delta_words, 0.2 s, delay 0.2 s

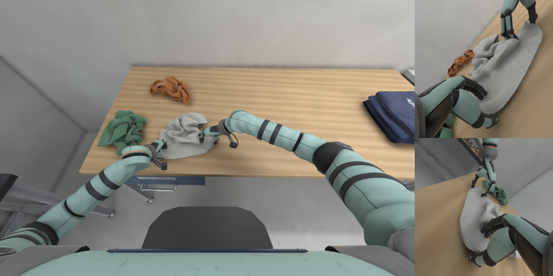R 7 594 366, -9 100 2, -97 -9 23, 43, tips 13 13 104, 18 68 105, 3 68 105. L -195 596 307, 1 100 6, -11 6 -99, 42, tips 12 -13 104, 18 -68 105, 4 -67 105. Base. Head 0 53. Camera 1409, 0 84 54, 100 0 0

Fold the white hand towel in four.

R right 1 down 1 tipaway 0 close 11t500505500i500493500m500493500 L down 1 tipaway 0 close 11t501496500i500508500m500508500 B500500500
